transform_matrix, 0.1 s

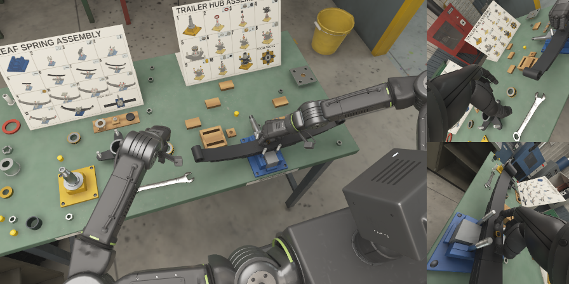R 458 -29 86, 8 3 -100, 31 95 5, 1, tips 7 29 91, 21 47 92, 5 37 60, -8 35 53, -18 34 48. L 452 309 233, 0 0 -100, -90 43 0, 38, tips 13 -5 104, 12 -74 105, 6 -37 62, -8 -34 55, -18 -33 50. Base. Camera 46 322 988, 45 -17 -88, -30 -95 3
right matrix: -0.946 0.314 0.083 0.458 0.317 0.948 0.029 -0.029 -0.070 0.053 -0.996 0.086; gripper: 0.001; thumb: 0.007 0.029 0.091; index: 0.021 0.047 0.092; middle: 0.005 0.037 0.060; ring: -0.008 0.035 0.053; little: -0.018 0.034 0.048
left matrix: -0.429 -0.903 -0.001 0.452 -0.903 0.429 -0.002 0.309 0.002 0.000 -1.000 0.233; gripper: 0.038; thumb: 0.013 -0.005 0.104; index: 0.012 -0.074 0.105; middle: 0.006 -0.037 0.062; ring: -0.008 -0.034 0.055; little: -0.018 -0.033 0.050
base: 0.000 0.000 0.000

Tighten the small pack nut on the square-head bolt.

right matrix: -0.946 0.314 0.083 0.458 0.317 0.948 0.028 -0.029 -0.070 0.052 -0.996 0.086; gripper: 0.000; thumb: 0.013 0.033 0.088; index: 0.018 0.043 0.089; middle: 0.005 0.037 0.059; ring: -0.009 0.035 0.053; little: -0.017 0.034 0.047
left matrix: -0.429 -0.903 -0.002 0.453 -0.903 0.429 -0.001 0.309 0.002 0.001 -1.000 0.233; thumb: 0.013 -0.004 0.104; index: 0.013 -0.075 0.105; middle: 0.006 -0.036 0.061; ring: -0.008 -0.034 0.054
